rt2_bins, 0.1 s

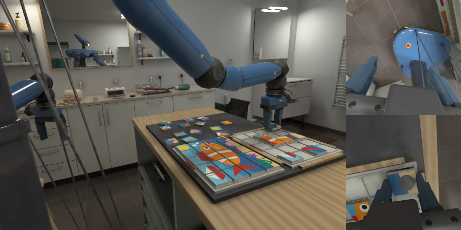R 486 -656 910, 10 -1 -100, 58 -81 7, 47. L 235 217 911, 0 0 -100, 0 -100 0, 94. Base. Camera -368 -460 1172, 93 25 -25, 25 -97 -6

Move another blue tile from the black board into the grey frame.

0 128 128 126 128 128 128 158 128 128 128 128 128 128 0 128 128 128
